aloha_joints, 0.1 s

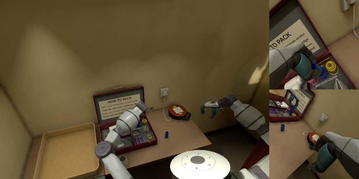R joints 122 83 -70 100 98 -68 -9, 709 -520 226, 1 0 -100, 90 44 1, 58, tips 22 19 153, 30 97 155, 5 97 155. L joints 122 26 -77 83 52 -81 57, 937 43 152, 1 2 -100, -100 -4 -1, 29, tips 21 -31 153, 30 -78 155, 5 -83 155. Torso joints 273. Base. Camera -149 355 1249, 80 -21 -57, -27 -96 -3
[2.128, 0.462, -1.336, 1.450, 0.915, -1.411, 0.995, 0.25, 0.021, -0.031, 0.153, 0.030, -0.078, 0.155, 0.005, -0.083, 0.155, 2.135, 1.443, -1.222, 1.741, 1.702, -1.195, -0.155, 0.48, 0.022, 0.019, 0.153, 0.030, 0.097, 0.155, 0.005, 0.097, 0.155, 0.273, 0.000, 0.000, 0.000]

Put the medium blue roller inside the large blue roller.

[2.121, 0.462, -1.338, 1.451, 0.906, -1.404, 0.999, 0.13, 0.022, -0.043, 0.151, 0.029, -0.070, 0.153, 0.006, -0.080, 0.154, 2.135, 1.442, -1.222, 1.741, 1.702, -1.195, -0.155, 0.48, 0.022, 0.019, 0.153, 0.030, 0.097, 0.155, 0.005, 0.097, 0.155, 0.273, 0.000, 0.000, 0.000]
